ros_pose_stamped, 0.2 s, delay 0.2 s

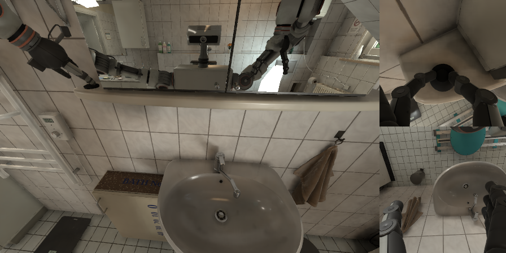R 243 -330 1324, 0 0 -100, 0 100 0, 126, tips 0 -75 145, 23 74 147, 0 74 147, -23 74 147. L 610 409 1331, 58 -26 -77, -51 -85 -10, 18, tips 0 18 146, 23 -103 129, 0 -17 147, -23 -102 129. Base. Head 4 33. Camera 139 6 1451, 84 6 -54, 7 -100 0
right_pose: {position: {x: 0.2428, y: -0.3300, z: 1.3235}, orientation: {x: 0.000, y: 1.000, z: 0.000, w: 0.000}}
right_gripper: {position: 0.1261}
right_thumb: {thumb_x: 0.0000, thumb_y: -0.0753, thumb_z: 0.1451}
right_index: {index_x: 0.0230, index_y: 0.0736, index_z: 0.1467}
right_middle: {middle_x: 0.0000, middle_y: 0.0736, middle_z: 0.1467}
right_ring: {ring_x: -0.0230, ring_y: 0.0736, ring_z: 0.1467}
left_pose: {position: {x: 0.6102, y: 0.4093, z: 1.3312}, orientation: {x: 0.902, y: -0.266, z: 0.337, w: 0.046}}
left_gripper: {position: 0.0176}
left_thumb: {thumb_x: 0.0000, thumb_y: 0.0179, thumb_z: 0.1456}
left_index: {index_x: 0.0230, index_y: -0.1025, index_z: 0.1292}
left_middle: {middle_x: 0.0000, middle_y: -0.0175, middle_z: 0.1473}
left_ring: {ring_x: -0.0230, ring_y: -0.1021, ring_z: 0.1294}
base: {forward: 0.0000, left: 0.0000, turn_left: 0.000}
head: {pan: 0.069, tilt: 0.575}

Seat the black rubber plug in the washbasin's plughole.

right_pose: {position: {x: 0.2430, y: -0.3302, z: 1.3235}, orientation: {x: 0.000, y: 1.000, z: 0.000, w: 0.000}}
left_pose: {position: {x: 0.6090, y: 0.4099, z: 1.3411}, orientation: {x: 0.902, y: -0.266, z: 0.336, w: 0.046}}
left_gripper: {position: 0.0007}
left_thumb: {thumb_x: 0.0000, thumb_y: 0.0045, thumb_z: 0.1399}
left_index: {index_x: 0.0230, index_y: -0.0925, index_z: 0.1375}
left_middle: {middle_x: 0.0000, middle_y: 0.0026, middle_z: 0.1382}
left_ring: {ring_x: -0.0230, ring_y: -0.0922, ring_z: 0.1376}
